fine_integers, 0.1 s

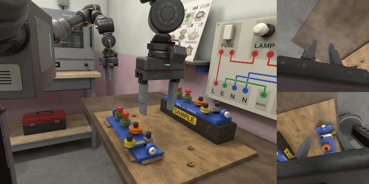R 437 -328 175, 0 0 -100, -98 -17 0, 70. L 390 284 135, 0 0 -100, 63 -77 0, 33. Camera 271 -692 316, 29 92 -26, 96 -29 5
43698,-32833,17489,24042,-20163,45,7041,38970,28364,13465,-29584,-10540,10,3348

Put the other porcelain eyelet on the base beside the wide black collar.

done
